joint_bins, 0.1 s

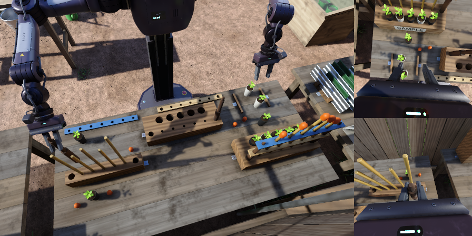R joints 104 91 -112 92 -36 -1 -90, 569 -544 1041, 71 0 -70, 0 -100 0, 18. L joints 123 95 -123 120 -73 -11 -67, 428 408 1013, 34 0 -94, 0 -100 0, 52. Torso joints 790. Base. Camera 943 -172 1780, -46 13 -88, 26 97 1

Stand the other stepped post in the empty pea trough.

126 134 130 147 126 116 135 0 128 127 128 128 128 128 128 120 128 128 128 128
